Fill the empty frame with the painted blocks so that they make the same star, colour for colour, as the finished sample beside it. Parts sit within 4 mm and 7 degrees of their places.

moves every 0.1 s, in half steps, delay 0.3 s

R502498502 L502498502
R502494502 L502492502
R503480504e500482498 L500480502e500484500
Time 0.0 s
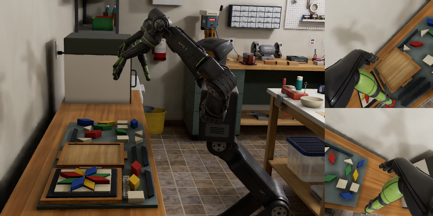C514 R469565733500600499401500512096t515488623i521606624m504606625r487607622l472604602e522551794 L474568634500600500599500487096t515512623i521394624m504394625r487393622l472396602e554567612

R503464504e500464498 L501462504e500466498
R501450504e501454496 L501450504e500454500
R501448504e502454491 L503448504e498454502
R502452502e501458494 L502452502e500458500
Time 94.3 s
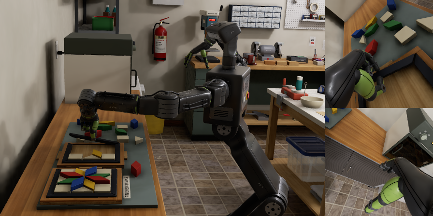C514 R554586828500600500400500508096t515488623i521606624m504606625r487607622l472604602e620589862 L434639656500600500508500400006t517468606i518438608m506456566r490458559l479459553e506592623

hold
hold
L500496500501500487500
L498494500503500475500
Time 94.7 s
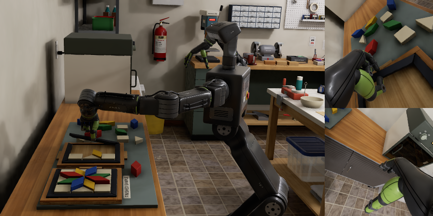C514 R554586828500600500400500508096t515488623i521606624m504606625r487607622l472604602e620589862 L435639655500600500508500400006t517468606i518438608m506456566r490458559l479459553e506592623

L496494501503500473500
L496494501501500477500
L500494500501500487500
L502496502
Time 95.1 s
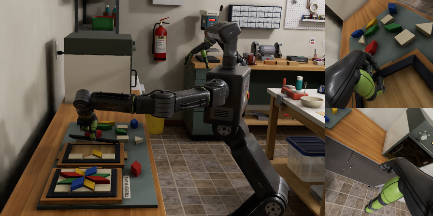C514 R554586828500600500400500508096t515488623i521606624m504606625r487607622l472604602e620589862 L435638655511599502508501400006t517468606i518438608m506456566r490458559l479459553e502592627

hold
hold
L502504498507500494500
L504510497512500489500
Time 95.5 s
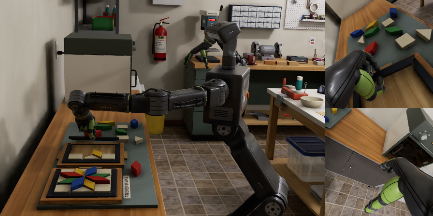C514 R554586828500600500400500508096t515488623i521606624m504606625r487607622l472604602e620589862 L434638655519598503508502400006t517468606i518438608m506456566r490458559l479459553e497592633

L502514500509500492500
L502512502504500497500
L502510502
L504510499
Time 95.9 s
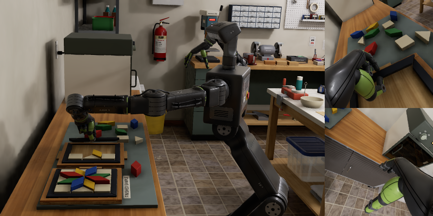C514 R554586828500600500400500508096t515488623i521606624m504606625r487607622l472604602e620589862 L435640655524597508509507401006t517468606i518438608m506456566r490458559l479459553e495594635

L502510500
L502510500
L500506502
L502504502
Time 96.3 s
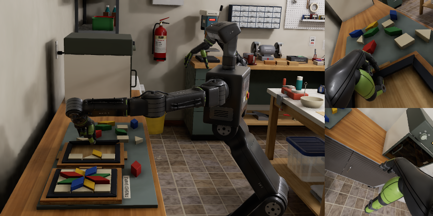C514 R554586828500600500400500508096t515488623i521606624m504606625r487607622l472604602e620589862 L435643655524597509508507401006t517468606i518438608m506456566r490458559l479459553e494595636

hold
L502500500
hold
hold
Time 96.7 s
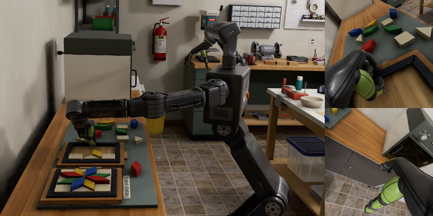C514 R554586828500600500400500508096t515488623i521606624m504606625r487607622l472604602e620589862 L435644655524597509508507401006t518468606i518438608m506456566r490458559l479459553e494596637

Lt500498499i500503499
Lt500499500i500501500
Lt500501500i500499500
Lt500503501i500498500
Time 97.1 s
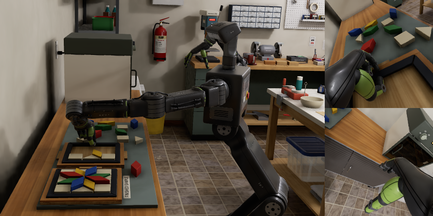C514 R554586828500600500400500508096t515488623i521606624m504606625r487607622l472604602e620589862 L435645655524597509509507401006t518468606i518438608m506456566r490458559l479459553e494596637

Lt500502500
Lm500501503r500500502l500500502
L502494502i500499499m500501505r500502503
L502476502m500500506r500502504
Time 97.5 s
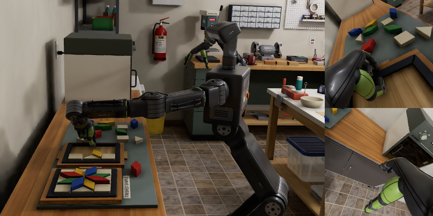C514 R554586828500600500400500508096t515488623i521606624m504606625r487607622l472604602e620589862 L435645655524597509509507401008t518469606i518437609m506456566r490458559l479459553e494597637

L504454499500496500500m500500505r500502503l500500502
L511430496498484502500r500500502
Re500500502 L520418490497470505500r500500502l500500502e563466428
L541432479497460507500
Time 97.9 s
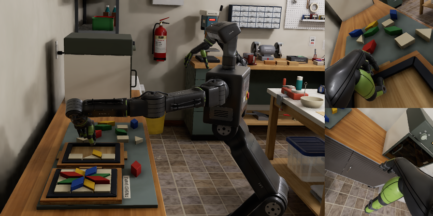C514 R554586828500600500400500508096t515488623i521606624m504606625r487607622l472604602e620589862 L435642656524597509509507401009t518470606i518436608m506456572r490460562l478459555e494596637

L559458471497454507500r500500502
L571476467495448507500r500499501l500501501
L579488467493442507500r500499501
L583496467493436507500
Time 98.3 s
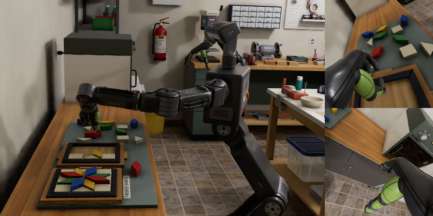C514 R554586828500600499400500508096t515488623i521606624m504606625r487607622l472604602e620589862 L441628652518598512532506405009t518470606i518436608m506457574r490461565l478459558e506590623

L585496466491434508500l501501501
L585496466491434506500
L583498468490434502500e626510488
L583498467490434500500e616508498
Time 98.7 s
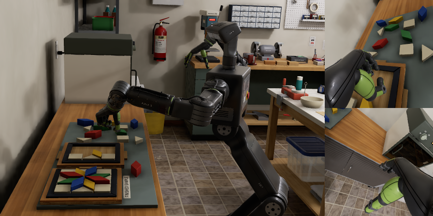C514 R554586827500600500400500508096t515488623i521606624m504606625r487607622l472604602e620589862 L457626645507599512570504428009t518470606i518436608m506457574r490460566l478460558e536593607

L583498465490436500500e614502509
L583498465490440500500e601500516
L579498467491450498500
L568502472495462497500
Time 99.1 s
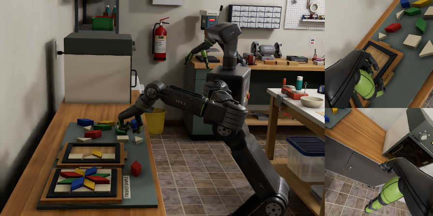C514 R554586827500600500400500508096t515488623i521606624m504606625r487607622l472604602e620590862 L475626637500600506595502470009t518470606i518436608m506457574r490460566l479461559e564595604

L547498478498474498500
L528500486498486498500
hold
L500500500500500498500
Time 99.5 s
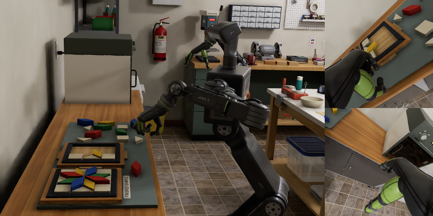C514 R555586828500600500400500508096t515488623i521606624m504606625r487607622l472604602e620590862 L491626630499600501600501504009t518470606i518436608m506457574r490460566l479461559e585595608

hold
hold
L498498500
hold
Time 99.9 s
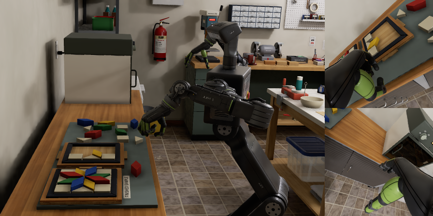C514 R554586828500600500400500508096t515488623i521606624m504606625r487607622l472604602e620589862 L493626628499600500600501508009t518470606i518436608m506457574r490460566l479461559e589594609

L494500501
hold
hold
hold
hold
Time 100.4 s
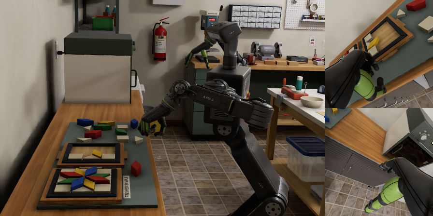C514 R555586828500600500400500508096t515488623i521606624m504606625r487607622l472604602e620589862 L494626628500600500600500507009t518470606i518436608m506457574r490460566l479461559e589594609

B501498500
B506490500
B514477500
B521465501
B527456501
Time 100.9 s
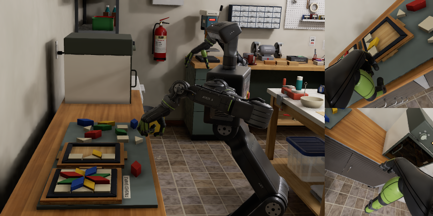C514 R554586828500600500400500508096t515488623i521606624m504606625r487607622l472604602e620589862 L493626628500600500600500507009t518470606i518436608m506457574r490460566l479461559e588594610

B531450501
B532448501
B531449501
B528454501
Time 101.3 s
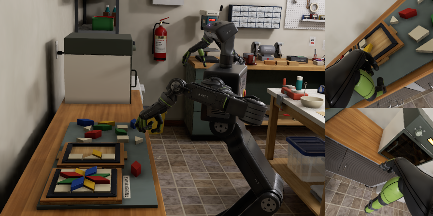C514 R551586843500600500400500508096t515488623i521606624m504606625r487607622l472604602e617590877 L490626643500600500600500507009t518470606i518436608m506457574r490460566l479461559e585594624

B523462500
B517472500
B510483500
hold
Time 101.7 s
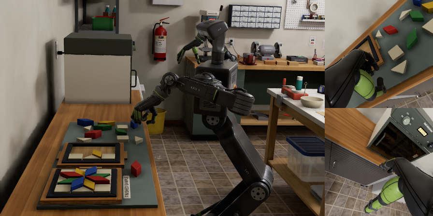C514 R545586869500600499400500507096t515488623i521606624m504606625r487607622l472604602e611589902 L485626669500600499600500508009t518470606i518436608m506457574r490460566l479461559e580594650

hold
hold
hold
hold
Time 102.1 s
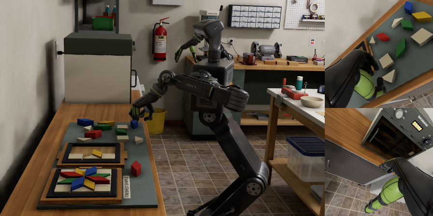C514 R543586879500600499400500507096t515488623i521606624m504606625r487607622l472604602e608589912 L482626679500600499600500508009t518470606i518436608m506457574r490460566l479461559e578594659

hold
hold
hold
hold
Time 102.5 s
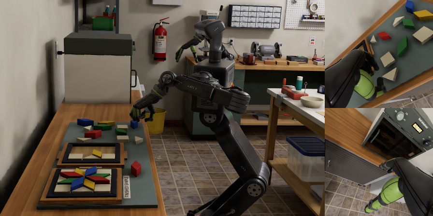C514 R543585877500600500400500507096t515488623i521606624m504606625r487607622l472604602e609590911 L483626677499600500600500508009t518470606i518436608m506457574r490460566l479461559e578594659

hold
L491512498t499508501i498492500
L487526497
L485542497i499494500
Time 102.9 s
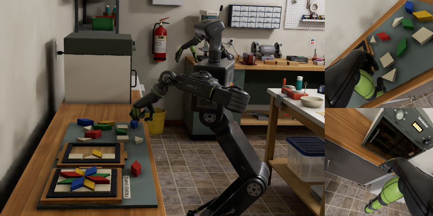C514 R543586877500600500400500507096t515488623i521606624m504606625r487607622l472604602e609589912 L483626678500600500600500508009t518470606i518436608m506457574r490460566l479461559e578594659

L487550497t500502500
L491544498t500501499
L496530501
L498514502
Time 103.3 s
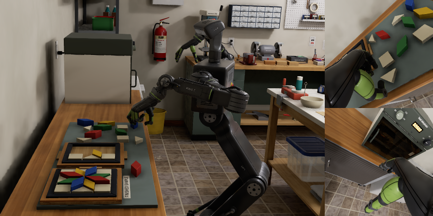C514 R543586877500600500400500507096t515488623i521606624m504606625r487607622l472604602e609589912 L481631677500600500600500508021t517478607i517428608m506457574r490460566l479461559e577594659

hold
hold
L496512503e500508500
L496524503e500510500
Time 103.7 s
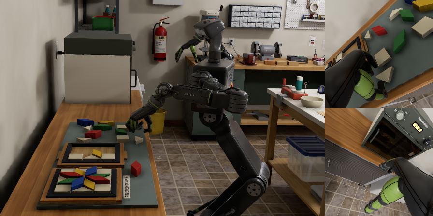C514 R543586877500600500400500507096t515488623i521606624m504606625r487607622l472604602e609589912 L480638677500600500600500508022t517479606i517428608m506457574r490460566l479461559e578595659

L496530503e498508500
L498528500500500498500
L498522500
L498516502
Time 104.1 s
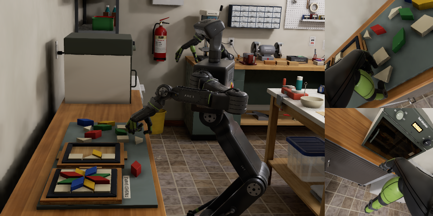C514 R543586877500600500400500507096t515488623i521606624m504606625r487607622l472604602e609589912 L480641677499600500600501508022t517479606i517428608m506457574r490460566l479461559e577596659

hold
hold
hold
L498500500
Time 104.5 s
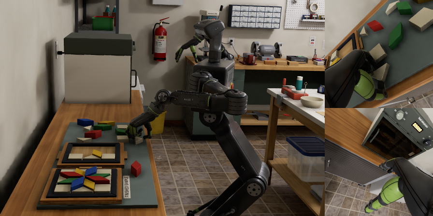C514 R543586877500600500400500507096t515488623i521606624m504606625r487607622l472604602e609589912 L480646677500600500600500508022t517479606i517428608m506457574r490460566l479461559e577596659

Lt500495500i500505500
hold
Li501505500
Lt500501500i500501499
Lt500499499i500503498m500500498r500500498l500500499
Lm500500497r500500497l500500497
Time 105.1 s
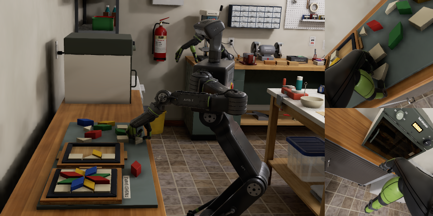C514 R543586877500600500400500507096t515488623i521606624m504606625r487607622l472604602e609589912 L480646677500600500600500508017t517476606i517431608m506457574r490460566l479461559e577596659

Lt500497499i500503499m500500497
Lm500500497r500500497l501499497
Lm500500497r500500497
L498496500m500500497l500499498
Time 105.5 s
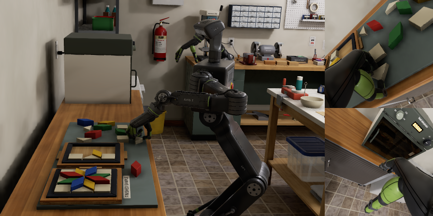C514 R543586877500600500400500507096t515488623i521606624m504606625r487607622l472604602e609589912 L480646677500600500600500508017t517476606i517432607m506457573r490460565l479461559e577596659

L496492501m500500497r500499498
L496482501
L491470496
L471460479
